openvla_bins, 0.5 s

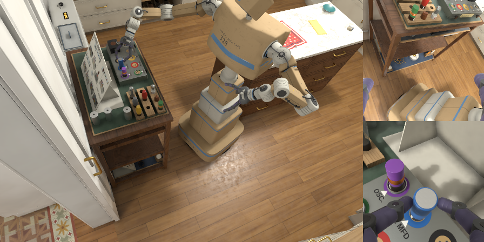R -396 -408 1631, -38 90 19, -92 -38 -3, 29, tips 0 -21 146, 0 25 146. L 248 -131 1373, -70 2 71, 7 -99 10, 126, tips 0 75 146, 0 -74 147. Base. Camera 2224, 8 -52 -85

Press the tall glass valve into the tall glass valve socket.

128 128 127 128 128 128 86 128 121 128 128 131 128 128 128 128 128 128 128 255 128 128 128 128 128 128 128 128 128
